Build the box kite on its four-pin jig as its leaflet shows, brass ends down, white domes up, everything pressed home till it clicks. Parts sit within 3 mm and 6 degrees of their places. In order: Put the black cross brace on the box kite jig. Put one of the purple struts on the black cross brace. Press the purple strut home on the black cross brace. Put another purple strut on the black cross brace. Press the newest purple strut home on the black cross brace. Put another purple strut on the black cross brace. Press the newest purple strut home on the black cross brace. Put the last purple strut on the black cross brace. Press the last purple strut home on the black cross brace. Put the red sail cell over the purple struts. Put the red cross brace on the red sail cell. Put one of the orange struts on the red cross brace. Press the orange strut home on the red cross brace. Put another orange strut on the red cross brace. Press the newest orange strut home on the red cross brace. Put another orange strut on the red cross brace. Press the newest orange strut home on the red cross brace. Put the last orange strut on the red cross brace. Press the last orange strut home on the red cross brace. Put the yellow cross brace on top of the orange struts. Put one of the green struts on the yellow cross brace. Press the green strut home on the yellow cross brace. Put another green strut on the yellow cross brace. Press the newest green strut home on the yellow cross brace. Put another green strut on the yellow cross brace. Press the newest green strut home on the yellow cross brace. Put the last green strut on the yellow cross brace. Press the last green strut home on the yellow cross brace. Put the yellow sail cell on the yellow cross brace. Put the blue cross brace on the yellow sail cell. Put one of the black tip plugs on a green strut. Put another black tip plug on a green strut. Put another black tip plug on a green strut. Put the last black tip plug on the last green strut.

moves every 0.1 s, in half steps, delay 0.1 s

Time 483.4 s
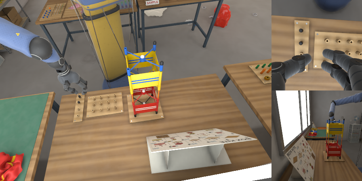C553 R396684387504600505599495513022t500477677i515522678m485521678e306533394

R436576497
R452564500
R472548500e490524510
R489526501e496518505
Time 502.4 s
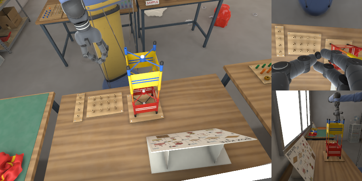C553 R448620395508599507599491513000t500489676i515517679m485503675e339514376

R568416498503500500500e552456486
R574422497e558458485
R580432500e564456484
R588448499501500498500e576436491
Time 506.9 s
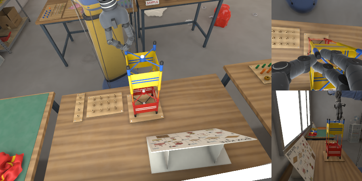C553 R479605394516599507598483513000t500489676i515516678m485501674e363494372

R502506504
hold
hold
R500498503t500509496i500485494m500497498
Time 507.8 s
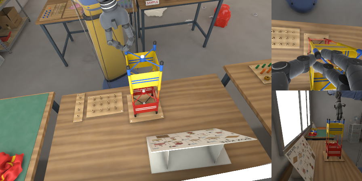C553 R479606394516599507598484513001t500487676i515518678m485503674e363494372

R502474504t500486500i500512499m500518502
R502454504t500480500i500519499m500527503
R500430503t500475501i500524500m500531503
R502414504t500479501i500519501m500527502e485458516
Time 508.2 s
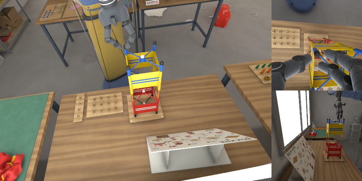C553 R479599394516599507598484513035t500470676i515532678m485523677e361490374

R501426506i500510500e488460516
R502446504i500503500m500509500
R503472502
R502490501
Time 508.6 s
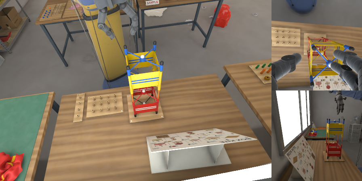C553 R479585394516598507598483513069t500454677i515546678m485544678e360483376

Rm500501500
hold
hold
hold
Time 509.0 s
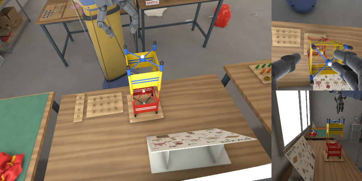C553 R479585394516599507598484513070t500454677i515546678m485545678e360483376

R501496506
R499496504
hold
hold
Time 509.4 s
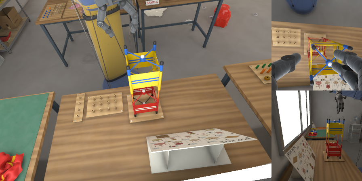C553 R479585394516599507598484513070t500454677i515546678m485545678e359483376

hold
hold
hold
hold
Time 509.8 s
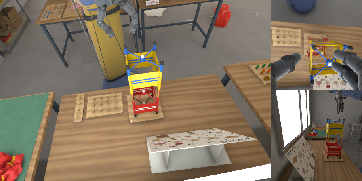C553 R479585394516599507598484513070t500454677i515546678m485545678e360483376

hold
hold
hold
hold
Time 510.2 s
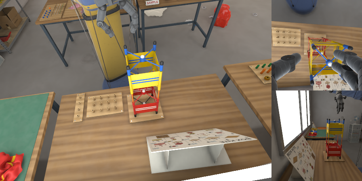C553 R479585394516599507598484513070t500454677i515546678m485545678e360483376

done
